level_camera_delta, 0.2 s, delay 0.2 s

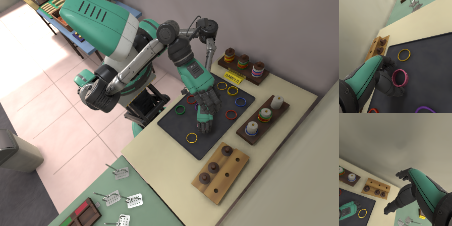R 10 513 355, 0 100 0, 62 0 -79, 96, tips 15 -12 123, 21 106 124, 4 106 125, -13 107 122, -28 104 102. L -9 948 476, 0 100 0, 15 0 99, 70, tips 15 -4 124, 21 -89 126, 4 -89 125, -13 -89 122, -27 -90 109. Base. Camera 985, -17 85 50, 98 20 0

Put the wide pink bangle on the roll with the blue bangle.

R500500500 L500520500500500500486t500493500i500507500m500509500r500509500l500508501 B500500500
